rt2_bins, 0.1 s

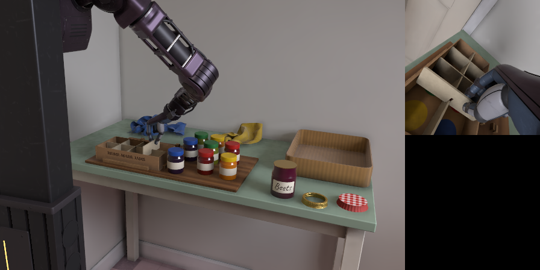R 439 -112 880, -1 8 -100, 15 98 8, 0, tips 12 33 103, 20 43 105, 6 44 104, -8 31 49, -18 32 48. Base. Camera -751 -594 1315, 92 24 -30, 26 -97 3

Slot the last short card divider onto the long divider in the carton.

0 128 128 124 128 128 128 255 128 128 128 128 128 128 128 128 128 128 128 128 128 128 128 128 128 128
